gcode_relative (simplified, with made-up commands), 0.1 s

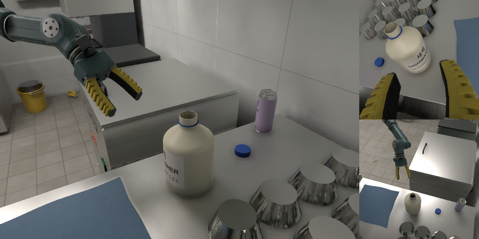R 378 247 196, 68 39 -63, 39 -91 -14, 62. Base. Camera 895 131 439, -78 38 -49, 46 89 -3

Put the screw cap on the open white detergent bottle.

G91 G1 X0.0 Y0.0 Z0.0 A0.0 B0.0 C0.0 S61.9
M100 (base) -1.1 23.3 -0.1
